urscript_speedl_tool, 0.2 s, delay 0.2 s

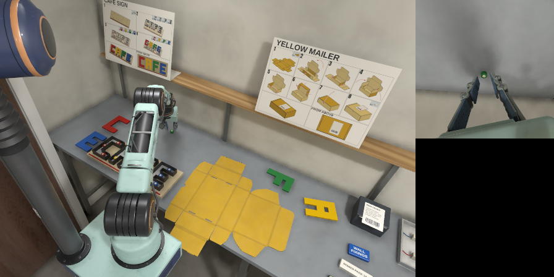R -157 926 1131, 1 91 41, -100 0 2, 33. Base. Camera 1760, 3 66 75, 100 -5 0

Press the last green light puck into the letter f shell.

speedl(in_tool([0.000, -0.003, 0.016, 0.00, 0.00, 0.00]), a=5)
rq_move(195)
set_base([0.000, 0.000, 0.00])
